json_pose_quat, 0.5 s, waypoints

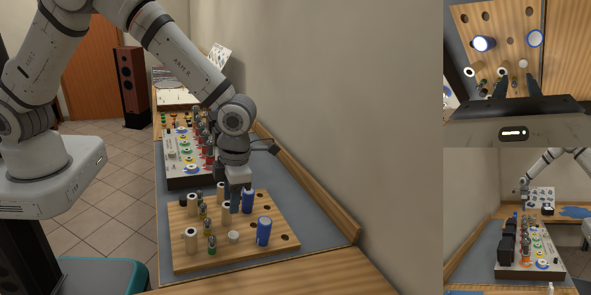R 617 -143 130, 0 0 -100, 26 -97 0, 39. Base. Camera 589 -606 532, 0 88 -48, 100 2 3
{"arm": {"position": [0.617, -0.143, 0.130], "rotation": [0.002, -0.991, -0.132, 0.002], "gripper": 0.039}, "base": [0.000, 0.000, 0.000]}

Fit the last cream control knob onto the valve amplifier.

{"arm": {"position": [0.628, -0.160, 0.089], "rotation": [0.001, -0.991, -0.135, 0.001]}}
